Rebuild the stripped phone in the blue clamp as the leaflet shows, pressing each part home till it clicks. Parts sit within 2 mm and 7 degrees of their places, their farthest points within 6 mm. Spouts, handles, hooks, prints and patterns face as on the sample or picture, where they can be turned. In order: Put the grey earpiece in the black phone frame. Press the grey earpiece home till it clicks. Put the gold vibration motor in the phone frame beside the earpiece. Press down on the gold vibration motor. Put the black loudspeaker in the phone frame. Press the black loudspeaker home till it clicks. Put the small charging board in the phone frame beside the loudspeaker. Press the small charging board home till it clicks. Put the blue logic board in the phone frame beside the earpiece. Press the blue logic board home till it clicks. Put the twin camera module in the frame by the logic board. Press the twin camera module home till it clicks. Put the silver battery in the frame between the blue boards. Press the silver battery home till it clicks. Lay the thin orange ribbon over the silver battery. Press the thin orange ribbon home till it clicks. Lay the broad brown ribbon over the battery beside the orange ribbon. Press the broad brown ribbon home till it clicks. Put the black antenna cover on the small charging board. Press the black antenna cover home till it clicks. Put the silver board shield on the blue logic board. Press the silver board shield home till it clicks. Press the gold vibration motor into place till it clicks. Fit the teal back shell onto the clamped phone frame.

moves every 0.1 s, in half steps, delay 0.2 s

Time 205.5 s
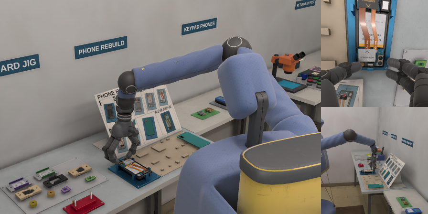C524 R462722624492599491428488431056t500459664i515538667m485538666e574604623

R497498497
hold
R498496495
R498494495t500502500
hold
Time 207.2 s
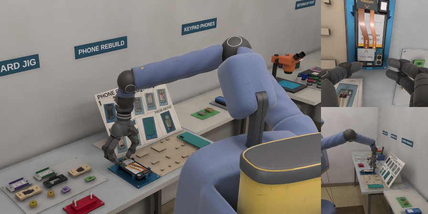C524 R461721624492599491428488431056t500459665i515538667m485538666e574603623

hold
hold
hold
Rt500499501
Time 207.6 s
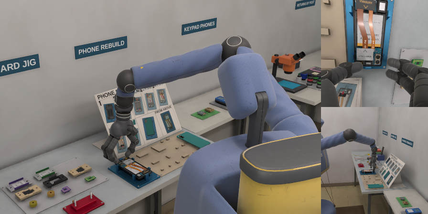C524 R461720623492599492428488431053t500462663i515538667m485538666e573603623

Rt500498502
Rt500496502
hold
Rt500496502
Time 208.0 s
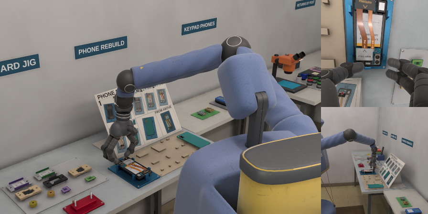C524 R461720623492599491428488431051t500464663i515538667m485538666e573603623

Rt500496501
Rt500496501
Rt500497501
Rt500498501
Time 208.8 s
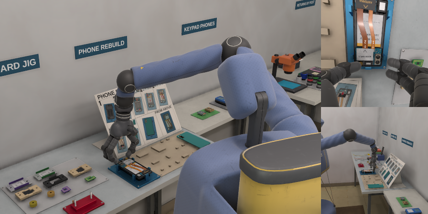C524 R461721623492599491428488431059t500457665i515538667m485538666e573603623

Rt500503500
Rt500504500
Rt500504499
R497500497t500504499
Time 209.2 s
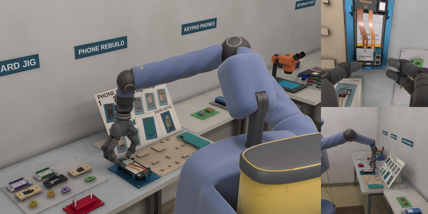C524 R461721623492599491428488431059t500457666i515538667m485538666e574603623

R496500494t500505499
hold
R496500494t500505499
hold
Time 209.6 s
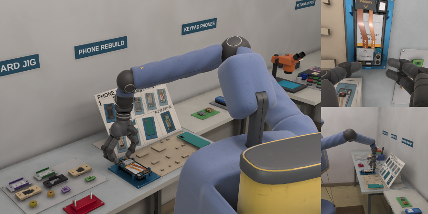C524 R461720623492599492428488431057t500458665i515538667m485538666e573603623

hold
hold
R499502497
Rt500497501
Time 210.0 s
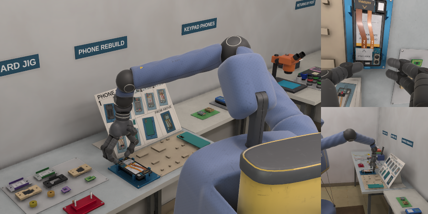C524 R460720623492599492428488431052t500464663i515538667m485538666e573603623

Rt500496501
Rt500495502
hold
Rt500495502
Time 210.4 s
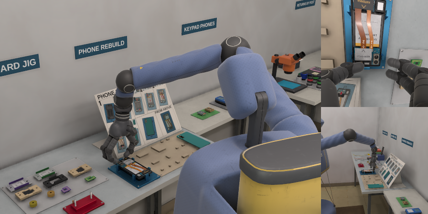C524 R460720623492599491428488431052t500464663i515538667m485538666e573603623

hold
Rt500495501
hold
Rt500495502
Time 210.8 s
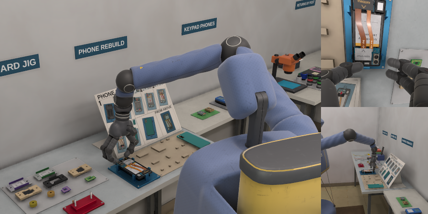C524 R460720623492599491428488431053t500462664i515538667m485538666e573603623

R499502497
R498502495
R496502494
R496502494t500502501
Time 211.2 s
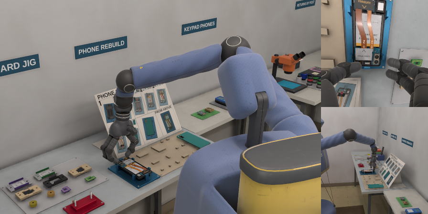C524 R460720623492599492428488431059t500457665i515538667m485538666e573603623

R494502493t500504500
R494500493t500506500
R495500491t500508499
R495500491t500509499
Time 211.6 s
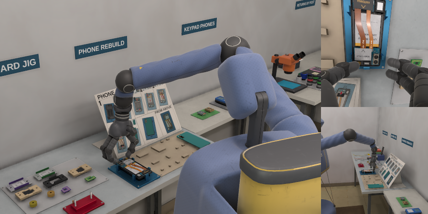C524 R460720622492599492428489431063t500453667i515538667m485538666e572603622

Rt500510499
R494502493t500510499
R494502493t500507499
R497496497
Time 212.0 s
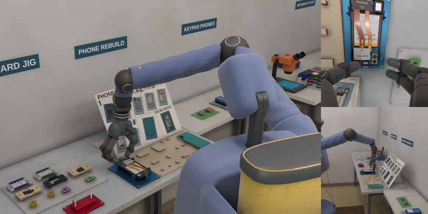C524 R459719622492599492428489431057t500458665i515538667m485538666e572602622

R501492498t500498499
R501490498t500496500
R499490497t500495500
R499492497
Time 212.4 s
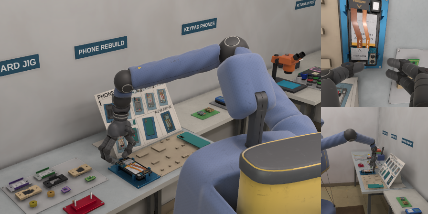C524 R458720621492599491428488431051t500465664i515538667m485538666e572603622

hold
hold
hold
R507498505e502498501
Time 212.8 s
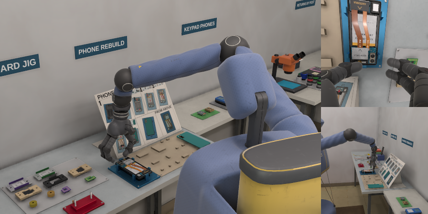C524 R459718621492599491428488431056t500460664i515538667m485538666e572602622

R514500512
R517498516
R516498513
R510498506
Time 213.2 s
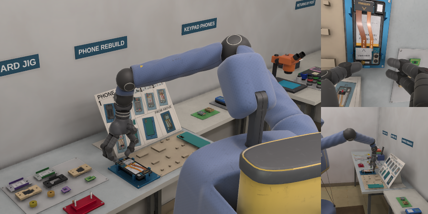C524 R461719623492599491428488431056t500460664i515538667m485538666e573601622

R502498501
hold
hold
R496504494
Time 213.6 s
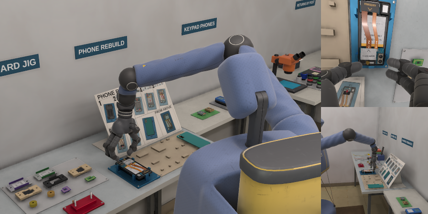C524 R462719625491599491428488431056t500460664i515538667m485538666e576602623

R490508492
R489512489
R491512490
R494510493
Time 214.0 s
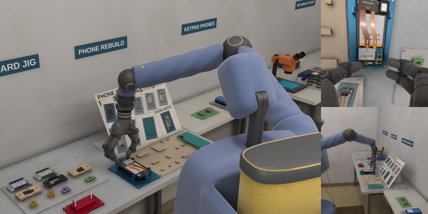C524 R461720624492599491428488431056t500460664i515538667m485538666e575602623

R497506497
R497502497
hold
R496498494
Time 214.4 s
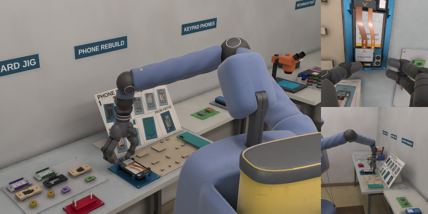C524 R460723623492599491428488431056t500460664i515538667m485538666e573604623

hold
R498496495
R497496497
R497496497
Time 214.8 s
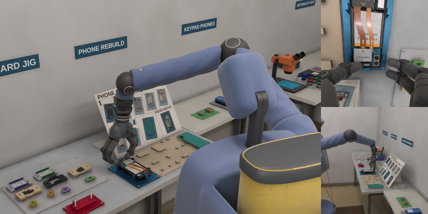C524 R460722623492599491428488431056t500460664i515538667m485538666e573604623

R497496497
R498494495
R496494494
hold
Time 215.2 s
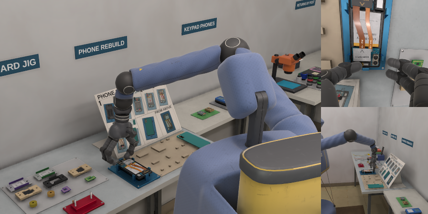C524 R459722622492599491428488431056t500460664i515538667m485538666e572604623

R497496497
R497496497t500501500
R498496495
R499496497
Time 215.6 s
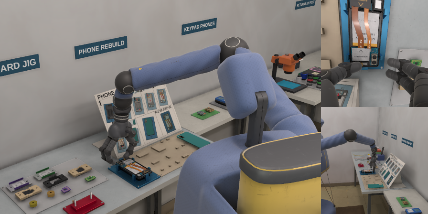C524 R459721622492599491428488431056t500459664i515538667m485538666e572604623

R501496498t500501500
R504494502
R509492506
R511490509
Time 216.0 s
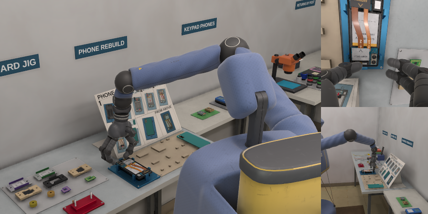C524 R459721622492599491428488431056t500460664i515538667m485538666e572604623

R510492508e507494499
R505494504
hold
hold
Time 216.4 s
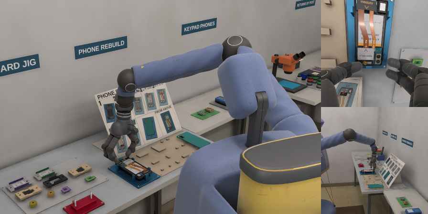C524 R461720624491599491428488431056t500460665i515538667m485538666e574602623

hold
R498504495
R494508493
R494510493
R496508494
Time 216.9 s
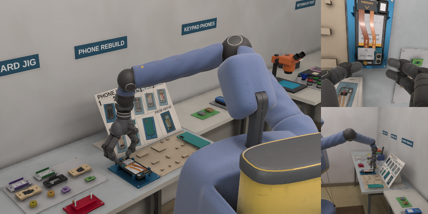C524 R461720624492599491428488431056t500460665i515538667m485538666e574602623

R498504495
R498502495
R497500497
R497498497
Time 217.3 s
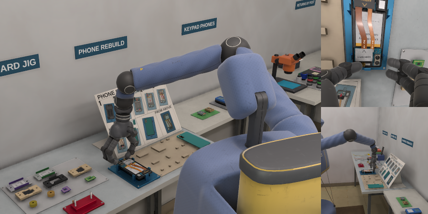C524 R460722623492599491428488431056t500460665i515538667m485538666e573603623

R497498497
R497498497
R497498497
hold
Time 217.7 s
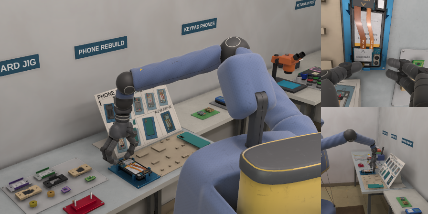C524 R460722623492599491428488431056t500460665i515538667m485538666e573604623

hold
R499498497
hold
hold
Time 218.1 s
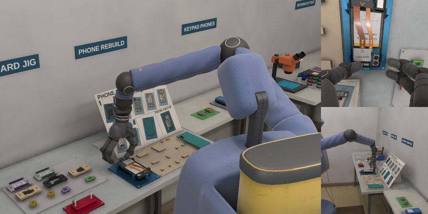C524 R460722622492599491428488431056t500460665i515538667m485538666e572604623

hold
hold
R499496497
R497496497
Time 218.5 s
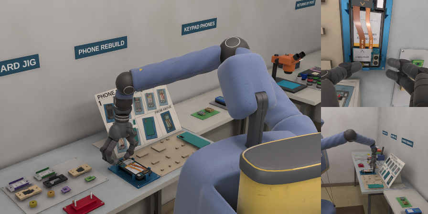C524 R460722622492599491428488431056t500460665i515538667m485538666e572604623

R498496495
hold
R497496497
hold
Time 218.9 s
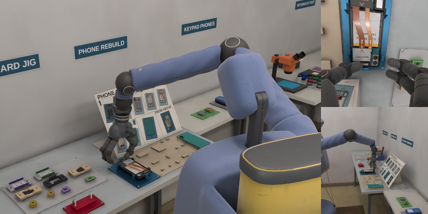C524 R459722622492599491428488431056t500460665i515538667m485538666e572604623

hold
hold
R499496497
hold
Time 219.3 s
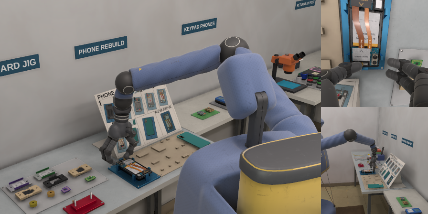C524 R459722622492599491428488431056t500460665i515538667m485538666e572603623

hold
R498496495
hold
hold
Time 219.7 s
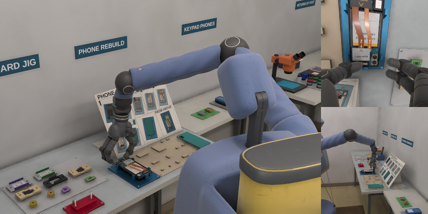C524 R459722622492599491428488431056t500460665i515538667m485538666e572603622

R499498497
hold
hold
hold
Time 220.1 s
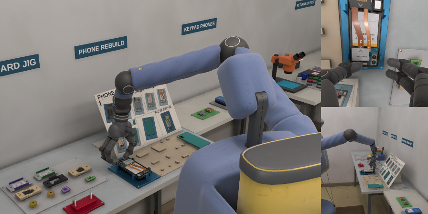C524 R459721622492599491428488431056t500460665i515538667m485538666e572603622

R499496497
R501496498
R502496501
R503496503t500502498i500497494m500496494
R507496505499500502500t500505494i500496494m500495494
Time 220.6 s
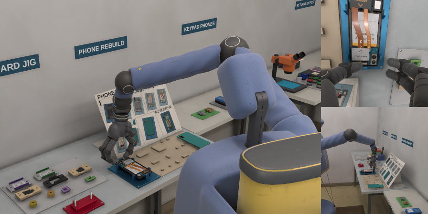C524 R459721622492599491428488431056t500460665i515538667m485538666e572603622

R509496506497500503500t500504496i500501500m500500499
R510498508496500505500t500502499i500500501m500500501
R508498507496500505500t500499500i500499498m500499498
R505498504497500503500t500500501i500499499m500499499
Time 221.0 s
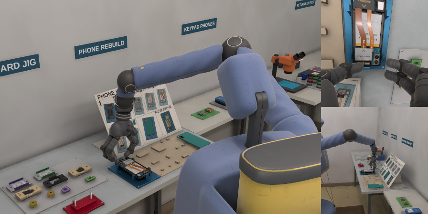C524 R460721623490599490428486432048t500464660i515535662m485534662e575604623

Rt500501501i500498498m500498498
Rt500501499i500501500m500501500
Rt500501499i500499499m500499499
Rt500500498i500501500m500501500
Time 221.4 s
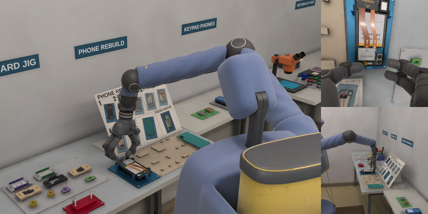C524 R462721624488598488429483432048t500464661i515535662m485534661e578605625

R495498491t500501499i500499499m500499499
R487500484t500502499i500498499m500498499
R485504483
R486504486t500499500i500501500m500500499
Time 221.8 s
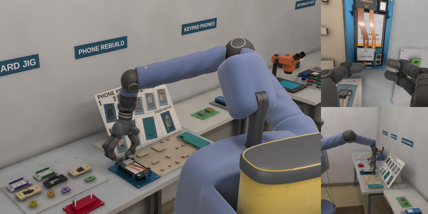C524 R460721623488598488429483432046t500465659i515534661m485534660e577605625

Rt500499500i500500499m500501500
hold
hold
R499498497
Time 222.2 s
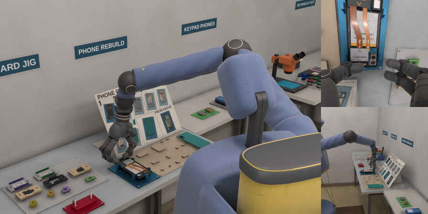C524 R459722621488599488429483432046t500465659i515533660m485533660e575606625

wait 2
R499500497
R497500497
R497500497
R498500495
